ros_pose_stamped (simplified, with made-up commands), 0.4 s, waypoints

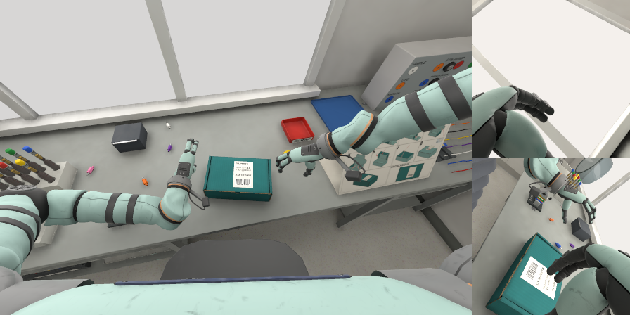R 332 -175 240, 0 0 -100, 26 96 0, 59, tips 13 3 105, 18 75 105, 3 75 105. L 422 125 210, 79 -3 -61, -60 12 -79, 70, tips 13 2 104, 18 -80 105, 4 -80 105. Base. Head -1 55. Camera 68 -3 697, 57 -1 -82, -3 -100 0
right_pose: {position: {x: 0.3324, y: -0.1749, z: 0.2401}, orientation: {x: 0.133, y: 0.991, z: 0.002, w: 0.001}}
right_gripper: {position: 0.0593}
right_thumb: {thumb_x: 0.0127, thumb_y: 0.0033, thumb_z: 0.1046}
right_index: {index_x: 0.0178, index_y: 0.0751, index_z: 0.1055}
right_middle: {middle_x: 0.0031, middle_y: 0.0753, middle_z: 0.1050}
left_pose: {position: {x: 0.4215, y: 0.1251, z: 0.2098}, orientation: {x: -0.591, y: 0.674, z: -0.306, w: 0.321}}
left_gripper: {position: 0.0700}
left_thumb: {thumb_x: 0.0126, thumb_y: 0.0023, thumb_z: 0.1042}
left_index: {index_x: 0.0176, index_y: -0.0803, index_z: 0.1054}
left_middle: {middle_x: 0.0035, middle_y: -0.0803, middle_z: 0.1054}
base: {forward: 0.0000, left: 0.0000, turn_left: 0.000}
head: {pan: -0.026, tilt: 0.956}

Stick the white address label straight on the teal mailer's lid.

right_pose: {position: {x: 0.3326, y: -0.1736, z: 0.2399}, orientation: {x: 0.133, y: 0.991, z: 0.000, w: 0.000}}
right_gripper: {position: 0.0598}
right_thumb: {thumb_x: 0.0127, thumb_y: 0.0030, thumb_z: 0.1046}
right_index: {index_x: 0.0178, index_y: 0.0754, index_z: 0.1054}
right_middle: {middle_x: 0.0032, middle_y: 0.0756, middle_z: 0.1050}
left_pose: {position: {x: 0.4546, y: 0.1866, z: 0.2426}, orientation: {x: -0.484, y: 0.819, z: -0.264, w: 0.159}}
left_gripper: {position: 0.0699}
left_index: {index_x: 0.0176, index_y: -0.0802, index_z: 0.1054}
left_middle: {middle_x: 0.0036, middle_y: -0.0804, middle_z: 0.1054}
base: {forward: -0.0001, left: 0.0000, turn_left: 0.000}
